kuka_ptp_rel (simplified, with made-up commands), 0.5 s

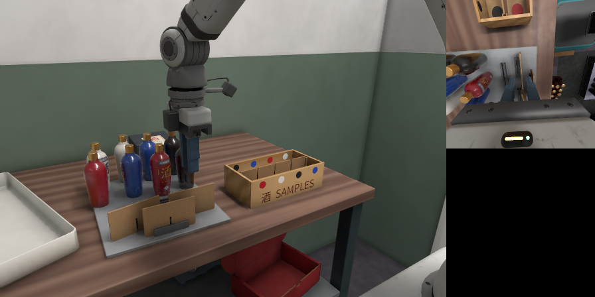R joints -21 25 108 0 47 -68, 527 179 125, 0 -1 -100, -100 0 0, 22. Torso joints 455. Base. Camera -11 407 363, 82 -46 -33, -49 -87 0

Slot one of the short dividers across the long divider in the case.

PTP_REL {A1 -1.59, A2 1.96, A3 -0.17, A4 -0.02, A5 -1.78, A6 1.60}
